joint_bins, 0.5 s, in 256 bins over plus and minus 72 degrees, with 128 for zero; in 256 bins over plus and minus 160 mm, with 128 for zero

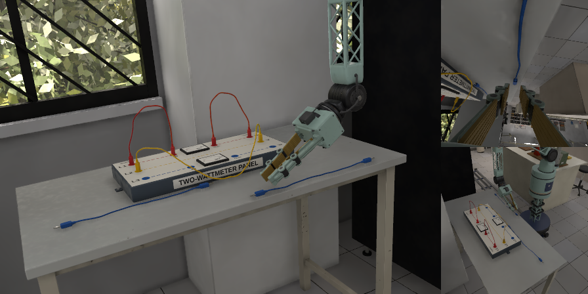R joints 94 59 122 85 58 -1, 271 -604 53, 85 2 -53, -2 100 0, 30. Torso joints 221. Camera 895 408 521, -40 -87 -30, -89 44 -9

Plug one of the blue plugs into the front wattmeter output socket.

124 132 127 134 128 125 43 128
